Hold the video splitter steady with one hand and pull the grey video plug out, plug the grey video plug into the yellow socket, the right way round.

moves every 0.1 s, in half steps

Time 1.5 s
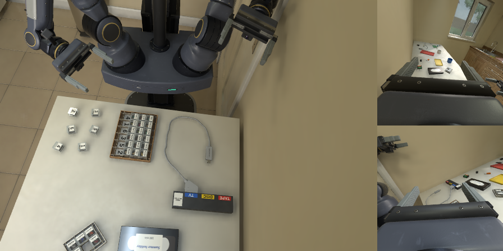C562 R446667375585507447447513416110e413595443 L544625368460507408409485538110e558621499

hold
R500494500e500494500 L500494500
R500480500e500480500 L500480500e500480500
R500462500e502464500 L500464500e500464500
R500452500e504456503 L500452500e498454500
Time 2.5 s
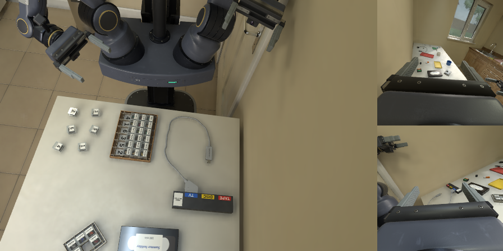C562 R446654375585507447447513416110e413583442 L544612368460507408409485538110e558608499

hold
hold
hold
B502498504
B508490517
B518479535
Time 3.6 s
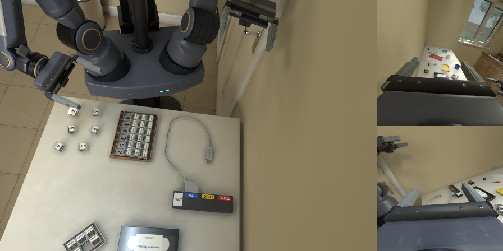C562 R446654353593507465464513408110e400583413 L543612365479507402403485520110e531609497

hold
hold
hold
hold
hold
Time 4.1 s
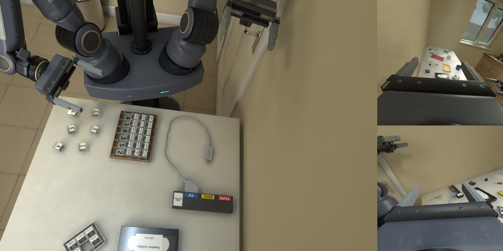C562 R447654352594507466465513407110e400583411 L544612366480507402403485518110e530609496

hold
hold
R510508490499498504460 L484500487500508500460
R521518476498494508460 L463500470502516502460
R540530455500490512460 L437502447505524505460
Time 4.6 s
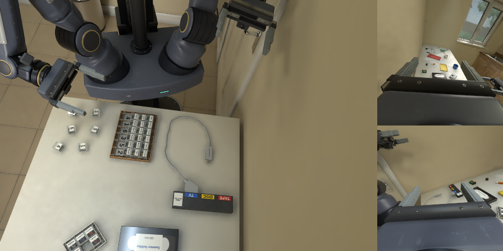C562 R450657349594510469468511406098e398584409 L539612361473507404405484526110e534607494

R551540441499486516460 L418506431507532505500
R556546436498486518460 L415518424509532508500
R556546436498486520460 L419528425510528510473
R558546436498486520500 L427540424514522511500
R560548436496484520500 L436552422518518512500
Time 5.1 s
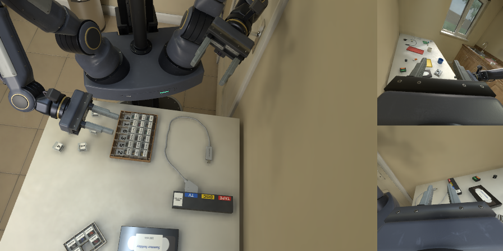C562 R465668332595525482480506402036e391590388 L518619341450514415415472545068e552594470

R559548440496486520500 L450564425520510510500
R559548440498486520500 L460574427521504508500
R558548442498486522500 L473584431522500504500
R558548442496486522500 L482592437522498502500
R560548445496486520500 L489598443523494498500
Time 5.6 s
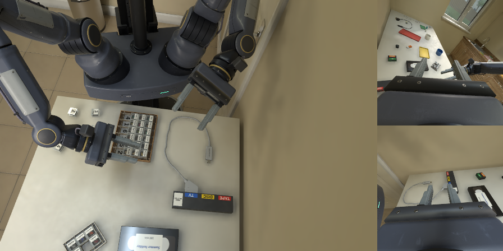C562 R480681316591542493493500400036e395599366 L510641323446528420418459541068e551584439

R560548447498486520500 L496600448523490496500
R564550447498484520500 L503606454524490493500
R563548449496486520500 L508608461522490490500
R565550452496486520500 L513612466521488488500
R564550456496486520500 L518610473521488486500
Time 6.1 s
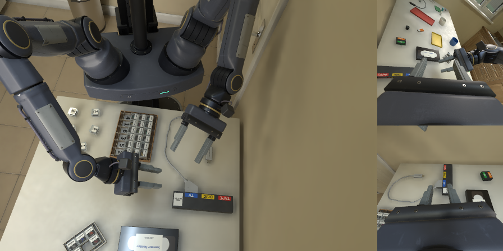C562 R497695302582557505507499400036e411609349 L511670311457548423412460524068e546585413

R565550458496486520500 L520610480520488484500
R567552460496486520500 L524614484520488480500e452522413
R570552465496486520500 L525616489519490475500
R571554469496484520500 L528614493520490473500
R569552479496486518500 L529608500518492473500
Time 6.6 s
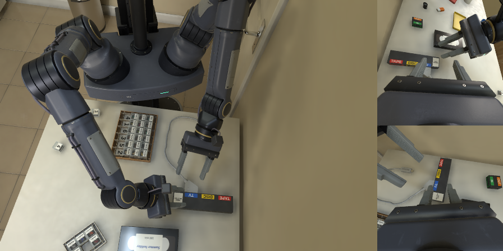C562 R515709293570570514521498402036e435621339 L518700307476568430404475510068e534592391

R570550487496486518500 L527606505516494471500
R560542494497488516500 L521592506514496470500
R553536500498490512500 L517578507512498472500
R538526505498494508500 L511556508508500479500
R527518509499496506500 L505540507505502485500
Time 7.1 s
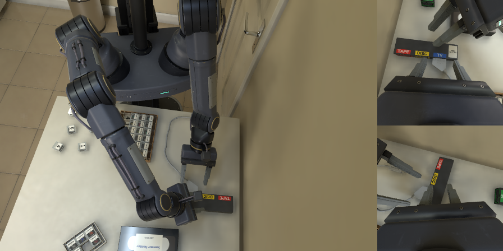C562 R528719292560578519530500405036e453635337 L523720308493578438400497507068e514602375

R513508507499498504500 L501520504502502490500
R505502503 L500508502
L500502502500500498500
hold
R500498502
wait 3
L499496504
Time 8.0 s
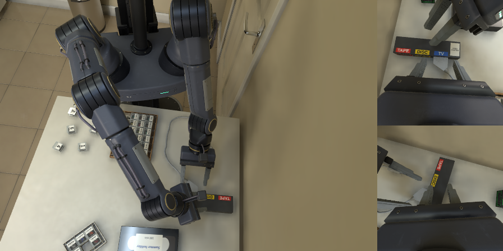C562 R530720292559579519531500405036e456636338 L523723308496579439400500507068e510605374

R499498504
hold
hold
hold
R504504509 L497508493
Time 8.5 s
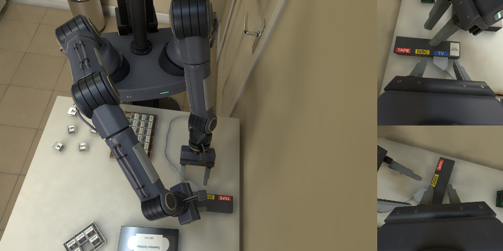C562 R530720292559579519531500405036e455636338 L523722309496579439400500507068e510605374

R511512515 L495518487
R513524517 L495534487
R509534514 L498542489
R504532509 L499538496
R501524504 L498526498
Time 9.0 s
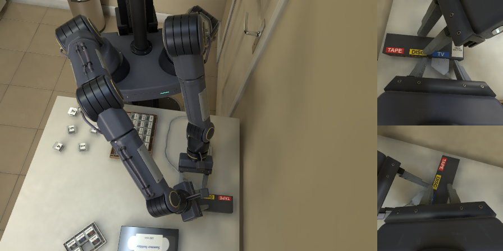C562 R532727295559579519531500405036e457639338 L522731305496579439400500507068e506613368

R500514502 L500516502
R499512504 L500512502
R499512504 L500508502
R499510504
R497510504
